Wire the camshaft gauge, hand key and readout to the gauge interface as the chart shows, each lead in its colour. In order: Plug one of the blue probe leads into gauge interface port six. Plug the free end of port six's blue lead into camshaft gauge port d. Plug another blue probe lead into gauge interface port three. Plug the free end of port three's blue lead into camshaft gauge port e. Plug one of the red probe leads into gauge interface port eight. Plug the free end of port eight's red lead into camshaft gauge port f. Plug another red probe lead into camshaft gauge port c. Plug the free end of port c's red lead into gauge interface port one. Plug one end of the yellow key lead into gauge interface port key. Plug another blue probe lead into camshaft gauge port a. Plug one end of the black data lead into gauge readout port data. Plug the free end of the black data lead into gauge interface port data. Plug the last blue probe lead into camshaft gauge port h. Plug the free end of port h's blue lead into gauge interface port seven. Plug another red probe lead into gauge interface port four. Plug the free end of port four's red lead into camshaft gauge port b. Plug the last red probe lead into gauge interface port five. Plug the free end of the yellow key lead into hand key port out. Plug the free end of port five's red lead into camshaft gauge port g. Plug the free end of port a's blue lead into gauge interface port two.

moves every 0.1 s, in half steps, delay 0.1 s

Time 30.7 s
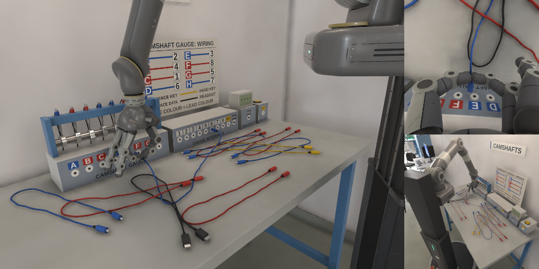C519 R446586445499600501430500429000t500487658i530595676m500508660r470600675e496434423

R455516462505496502500
R466524480r500498500
R476524498501498502500
R487516506r500496502
hold
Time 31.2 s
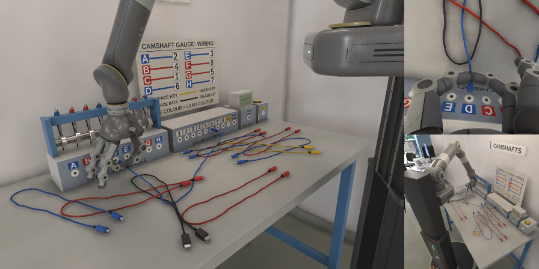C519 R436591439498600503432501427000t500487658i530595677m500508660r470598675e493441415

hold
R499500498
hold
R495500504
R491500510
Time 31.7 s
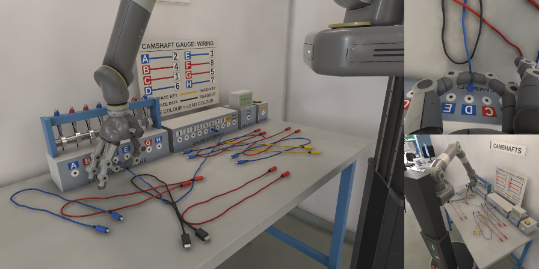C519 R436591439497600503432500427000t500487658i530594677m500508660r470596676e492442416

R487502513
R491502511
R494502508
R494500508
R494496506
